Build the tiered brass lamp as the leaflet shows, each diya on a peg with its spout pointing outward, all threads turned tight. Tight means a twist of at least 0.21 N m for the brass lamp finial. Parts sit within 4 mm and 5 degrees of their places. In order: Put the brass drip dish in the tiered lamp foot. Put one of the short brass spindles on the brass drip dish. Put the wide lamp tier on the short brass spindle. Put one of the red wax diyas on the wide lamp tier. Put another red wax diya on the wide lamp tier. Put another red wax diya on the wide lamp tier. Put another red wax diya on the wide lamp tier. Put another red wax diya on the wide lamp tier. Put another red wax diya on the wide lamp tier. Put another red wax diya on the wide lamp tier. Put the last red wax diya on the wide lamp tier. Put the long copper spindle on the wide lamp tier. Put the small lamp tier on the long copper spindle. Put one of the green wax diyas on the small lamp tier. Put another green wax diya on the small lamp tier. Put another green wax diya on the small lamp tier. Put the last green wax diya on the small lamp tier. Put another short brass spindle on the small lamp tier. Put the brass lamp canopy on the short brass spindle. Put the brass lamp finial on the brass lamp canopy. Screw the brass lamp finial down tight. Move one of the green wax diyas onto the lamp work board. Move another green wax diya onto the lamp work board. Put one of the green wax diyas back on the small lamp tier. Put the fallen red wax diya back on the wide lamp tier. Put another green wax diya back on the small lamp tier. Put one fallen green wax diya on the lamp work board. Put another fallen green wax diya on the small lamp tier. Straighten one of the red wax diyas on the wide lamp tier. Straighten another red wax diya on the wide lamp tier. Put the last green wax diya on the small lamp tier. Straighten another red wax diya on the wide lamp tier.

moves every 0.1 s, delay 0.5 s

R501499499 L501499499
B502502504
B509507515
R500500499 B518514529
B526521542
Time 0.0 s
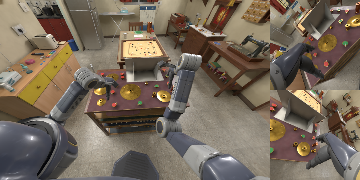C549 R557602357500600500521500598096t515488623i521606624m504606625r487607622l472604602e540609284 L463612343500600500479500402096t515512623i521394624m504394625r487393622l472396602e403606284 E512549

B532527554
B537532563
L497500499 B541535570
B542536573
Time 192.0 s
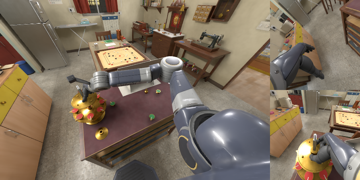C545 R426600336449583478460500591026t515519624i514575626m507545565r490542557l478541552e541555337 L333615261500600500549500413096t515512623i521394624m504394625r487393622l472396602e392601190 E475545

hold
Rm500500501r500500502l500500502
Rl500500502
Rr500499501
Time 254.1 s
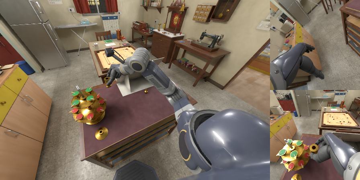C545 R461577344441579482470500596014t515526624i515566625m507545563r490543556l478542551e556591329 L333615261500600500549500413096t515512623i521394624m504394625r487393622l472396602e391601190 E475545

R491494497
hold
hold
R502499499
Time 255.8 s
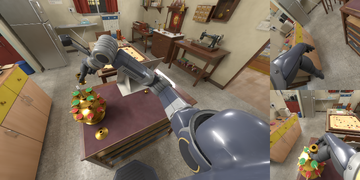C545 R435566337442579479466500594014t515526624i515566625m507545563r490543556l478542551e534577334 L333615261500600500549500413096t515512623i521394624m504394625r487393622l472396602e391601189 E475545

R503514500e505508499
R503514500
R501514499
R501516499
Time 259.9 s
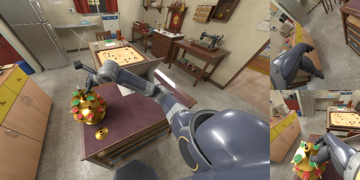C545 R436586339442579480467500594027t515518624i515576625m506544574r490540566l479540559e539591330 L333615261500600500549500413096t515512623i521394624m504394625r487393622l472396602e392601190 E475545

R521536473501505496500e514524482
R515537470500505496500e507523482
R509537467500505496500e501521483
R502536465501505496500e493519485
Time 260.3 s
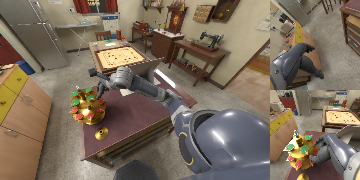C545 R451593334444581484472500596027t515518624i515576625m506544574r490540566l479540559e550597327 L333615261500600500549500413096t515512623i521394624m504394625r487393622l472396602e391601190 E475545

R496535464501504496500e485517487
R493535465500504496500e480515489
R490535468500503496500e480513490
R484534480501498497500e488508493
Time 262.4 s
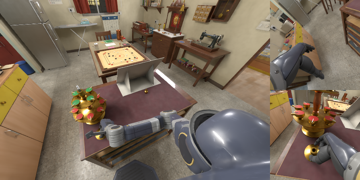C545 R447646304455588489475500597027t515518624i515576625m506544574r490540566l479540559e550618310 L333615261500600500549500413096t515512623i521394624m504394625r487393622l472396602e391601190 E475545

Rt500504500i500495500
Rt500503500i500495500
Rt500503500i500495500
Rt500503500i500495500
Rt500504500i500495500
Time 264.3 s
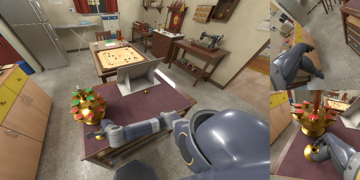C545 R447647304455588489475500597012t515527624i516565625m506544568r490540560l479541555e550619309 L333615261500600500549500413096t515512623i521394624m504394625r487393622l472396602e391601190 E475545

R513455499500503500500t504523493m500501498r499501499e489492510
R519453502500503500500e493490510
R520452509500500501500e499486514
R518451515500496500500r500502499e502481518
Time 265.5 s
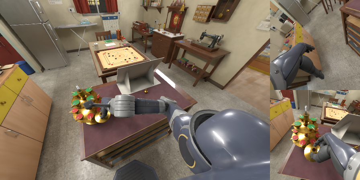C545 R458602312455588486470500595013t515527624i516565625m506545562r490543556l478542551e545605323 L333615261500600500549500413096t515512623i521394624m504394625r487393622l472396602e391601190 E475545

R483468511500494501500e483476505
R488478507500496501500e489484503
R494489503
R500496501
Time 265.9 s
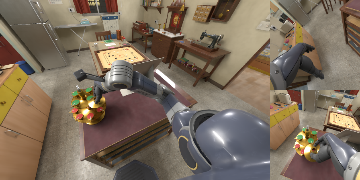C545 R453581320458588480458500591013t515527624i516565625m506545562r490543556l478542551e539590331 L333615261500600500549500413096t515512623i521394624m504394625r487393622l472396602e391601190 E475545

hold
hold
Rt504523493
hold
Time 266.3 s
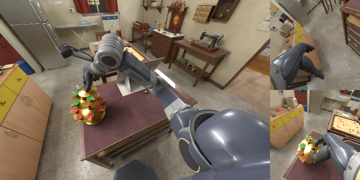C545 R446569324459588476450500587013t515527624i516565625m506545562r490543556l478542551e533579334 L333615261500600500549500413096t515512623i521394624m504394625r487393622l472396602e392601190 E475545

R496499502
R488499508
R479500513
R472500518
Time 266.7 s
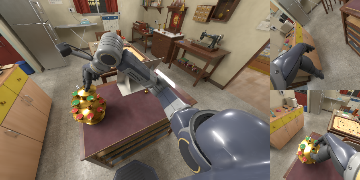C545 R445568324459588476451500587013t515527624i516565625m506545562r490543556l478542551e532579334 L333615261500600500549500413096t515512623i521394624m504394625r487393622l472396602e391601190 E475545

R469500519
R471500519
R478502514
R489506507e495498499
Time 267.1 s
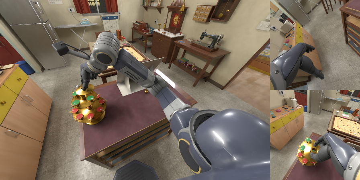C545 R441569327459588476451500587013t516527624i516565625m506545562r490543556l478542551e530578334 L333615261500600500549500413096t515512623i521394624m504394625r487393622l472396602e391601190 E475545

R497509502
R501509501
R502510500
R502511499
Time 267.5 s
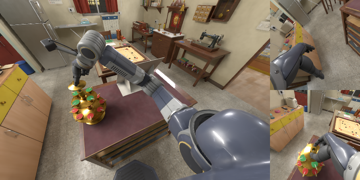C545 R428569335459588476450501587013t516527624i516565625m506545562r490543556l478542551e523576332 L333615261500600500549500413096t515512623i521394624m504394625r487393622l472396602e392601189 E475545

R502511499
R502511499
R502511499
R502511499
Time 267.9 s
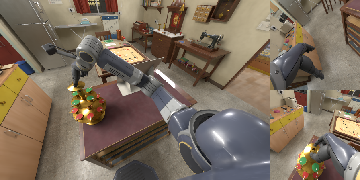C545 R426574336459588476451500587013t516527624i516565625m506545562r490543556l478542551e522577332 L333615261500600500549500413096t515512623i521394624m504394625r487393622l472396602e392601189 E475545

R501508500t502512497i501488497
Rt501500500i500499500
R502501499t500499500i500502500
Rt499497500i500503500
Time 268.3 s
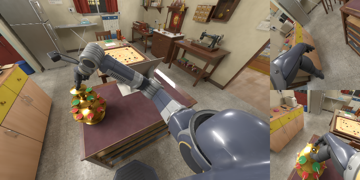C545 R426580336459588476451500587013t516527624i516565625m506545562r490543556l478542551e524582331 L333615261500600500549500413096t515512623i521394624m504394625r487393622l472396602e392601189 E475545

Rt499497500i500503500
Rt499493500i500507500m500499503r500499502l500499501
Rt499493500i499508500m500499507r500496504l500499504
Rt499496500i499508500m500499509r500499505l500499503
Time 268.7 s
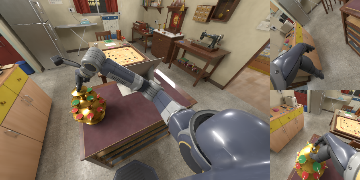C545 R426582336458588477451500587015t517525624i516566625m506545562r490543556l478542551e524583331 L333615261500600500549500413096t515512623i521394624m504394625r487393622l472396602e391601190 E475545

Ri499503500m500499507r500499503l501499505
Ri499500500m500500505r500501505l500500503
Rm500500503l500500503
Rl500500502
Rr500500502
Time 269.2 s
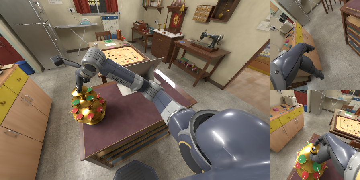C545 R426582336459588477451500587024t516520624i516573625m506544565r490542557l478541552e525583331 L333615261500600500549500413096t515512623i521394624m504394625r487393622l472396602e391601190 E475545

hold
Rr500499501l501500501
R506495502r500499501
R513487507l501499501
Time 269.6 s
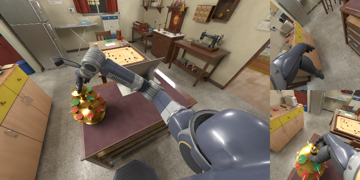C545 R426582336459588477451500587026t515518624i515576625m506543573r490541563l478540557e525583331 L333615261500600500549500413096t515512623i521394624m504394625r487393622l472396602e391601190 E475545

R520477511
R525468512e512481508
R522465510
R513469506
R506479502
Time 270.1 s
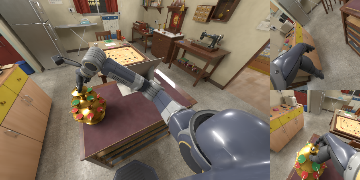C545 R427581337459588476451500587026t515518624i515575625m506543574r490540566l479540559e525583331 L333615261500600500549500413096t515512623i521394624m504394625r487393622l472396602e392601190 E475545

hold
hold
hold
hold
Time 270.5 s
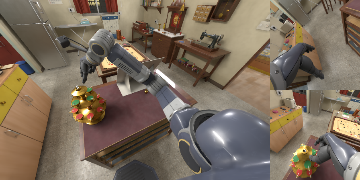C545 R436568342458588477451500587026t515518624i515575625m506543574r490540566l479539559e529576334 L333615261500600500549500413096t515512623i521394624m504394625r487393622l472396602e391601189 E475545

hold
hold
R501499499t500497501i501504501m500500505
Rt499488502i502513502m499505523
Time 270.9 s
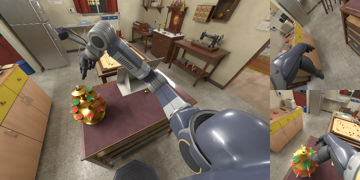C545 R436564342459588477451500587026t515518624i515575625m506543574r490540566l479539559e529573334 L333615261500600500549500413096t515512623i521394624m504394625r487393622l472396602e392601190 E475545

Rt500478500i505522500m498528544
Rt500474498i506524498m500552544
Rt500480497i506516498m501553528
Ri505510498m502539509
Rm501519501
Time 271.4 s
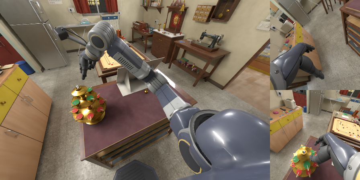C545 R436564342459588477451500587032t515515625i516580627m506543581r490540566l479539559e529573334 L333615261500600500549500413096t515512623i521394624m504394625r487393622l472396602e391601190 E475545

hold
R503500501t500504501i500495501m500495500
R511506505501497499500t500511502i500488501m500489500
R520513510502495497500t500513501m500489500
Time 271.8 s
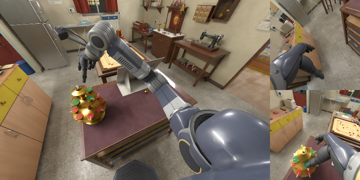C545 R436564342459588477451500587094t515489624i522604625m506594625r490540566l479539559e529573334 L333615261500600500549500413096t515512623i521394624m504394625r487393622l472396602e391601190 E475545

R529520516503492496500t500513501m500489500
R536524520503490496500t500510500i500493499m500488500
R539526521503490496500t500511500i500491500m500488500e532518497
R539527521504490495500t500510500i500490500m500488500e532515496
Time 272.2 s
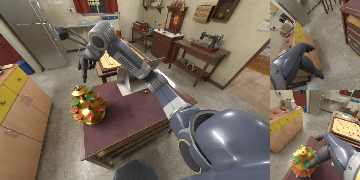C545 R437564343459588477450500587096t515490624i524601626m506602626r490540566l479539559e529573334 L333615261500600500549500413096t515512623i521394624m504394625r487393622l472396602e392601190 E475545

R538527521504489495500t500510500i500490500m500493500
R538527521504489496500t500508500i500491500m500495500
R538527521505489496500t500502500i500495500m500496500
R539527521505490496500t500502500i500497500
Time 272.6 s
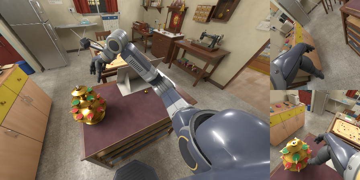C545 R450574350467591476440500580068t515505625i524589626m506587626r490540566l479539559e538580334 L333615261500600500549500413096t515512623i521394624m504394625r487393622l472396602e391601189 E475545

R539527521505490496500t500502499i500497499m500498499
R538526520505489496500t501509499i500494499m500495499r500500498l500500498
R538526520505489496500t500501500i500500499m501500500r500500501l500500501e519507491
R539527521505489496500i500502500m500501500r500500501l500500501e518506491
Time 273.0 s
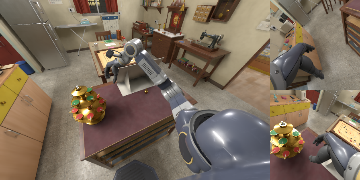C545 R466586359477595477428499569046t515516625i524577626m506578626r490540566l479539559e551588331 L333615261500600500549500413096t515512623i521394624m504394625r487393622l472396602e391601190 E475545

R539527521505490497500r500500501l500500501e516506492
R538527520505490497500m500501500
R538527521506489497500
R539527520506489497500
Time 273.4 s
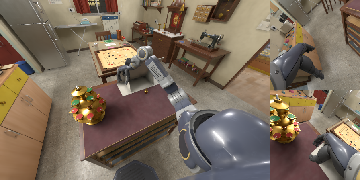C545 R483598369486597481418499557037t515521624i524573625m506573625r490540565l479539559e560594327 L333615261500600500549500413096t515512623i521394624m504394625r487393622l472396602e391601189 E475545

R539527520506489498500
R538527520506489498500
R538528520506490498500
R535527518506491498500e506496499
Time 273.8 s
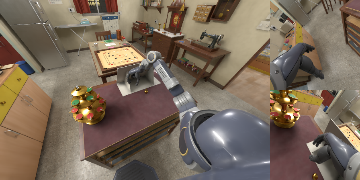C545 R500610378493599486410500543042t515518625i524575625m506575625r490540566l479539560e568597323 L333615261500600500549500413096t515512623i521394624m504394625r487393622l472396602e391601189 E475545

R527524513505492499500
R518520509504495499500
R508512504
hold
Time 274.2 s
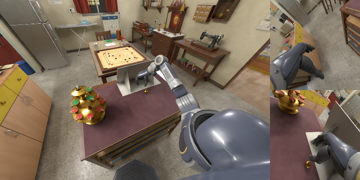C545 R518624389498600495403500526042t515518625i524575625m506575625r490540566l479539560e572598320 L333615261500600500549500413096t515512623i521394624m504394625r487393622l472396602e391601189 E475545

R500499499500500500500
hold
R501500499
R500508497
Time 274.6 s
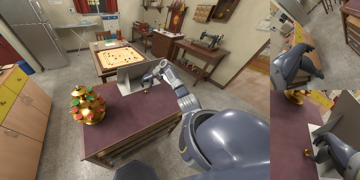C545 R527633393500600500402500519042t515518625i524575625m506575625r490540566l479539560e573598320 L333615261500600500549500413096t515512623i521394624m504394625r487393622l472396602e391601189 E475545

R500516495
R500521496
R501523498
R501523499
R500519500
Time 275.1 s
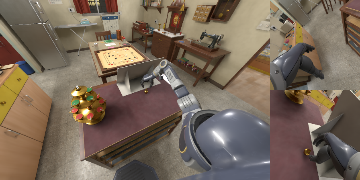C545 R527633393500600500402500518042t515518625i524575625m506575625r490540566l479539560e573598320 L333615261500600500549500413096t515512623i521394624m504394625r487393622l472396602e391601189 E475545

R500510500
hold
hold
Rt500506499i500497500m500496500
